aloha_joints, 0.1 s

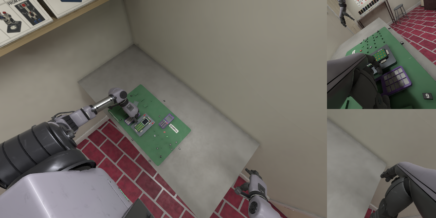R joints -9 36 105 -151 56 -170, 428 -319 131, 0 0 -100, 100 0 0, 96, tips 15 -12 123, 26 105 124, 5 106 125, -16 106 122, -40 102 103. L joints -16 39 89 78 -76 -94, 256 405 13, -6 -1 -100, -11 99 0, 33, tips 15 -14 110, 24 -79 111, 5 -44 74, -11 -40 66, -27 -38 59. Torso joints 621. Base. Head 45 68. Camera 201 40 889, 27 27 -92, 70 -71 0
[-0.280, 0.680, 1.545, 1.362, -1.322, -1.648, 0.34, 0.015, -0.014, 0.110, 0.024, -0.079, 0.111, 0.005, -0.044, 0.074, -0.011, -0.040, 0.066, -0.027, -0.038, 0.059, -0.163, 0.625, 1.830, -2.636, 0.985, -2.960, 1.00, 0.015, -0.012, 0.123, 0.026, 0.105, 0.124, 0.005, 0.106, 0.125, -0.016, 0.106, 0.122, -0.040, 0.102, 0.103, 0.621, 0.000, 0.000, 0.000, 0.777, 1.181]

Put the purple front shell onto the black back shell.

[-0.278, 0.675, 1.542, 1.352, -1.324, -1.651, 0.34, 0.015, -0.014, 0.110, 0.024, -0.079, 0.111, 0.005, -0.044, 0.074, -0.011, -0.040, 0.066, -0.027, -0.037, 0.059, -0.163, 0.627, 1.830, -2.635, 0.985, -2.959, 1.00, 0.015, -0.012, 0.123, 0.026, 0.105, 0.124, 0.005, 0.106, 0.125, -0.016, 0.106, 0.122, -0.040, 0.102, 0.103, 0.621, 0.000, 0.000, 0.000, 0.776, 1.181]
